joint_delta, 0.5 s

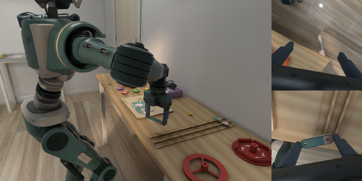R joints 83 99 -103 131 -102 74 26, 269 -393 78, 0 1 -100, 13 -99 -1, 80. L joints 34 108 -25 115 108 -93 16, 309 460 267, 0 0 -100, 0 100 0, 110. Torso joints 384. Base. Camera -223 -841 469, 60 71 -37, 77 -64 1

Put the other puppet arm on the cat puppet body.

R493383521500499520401496 B500500500
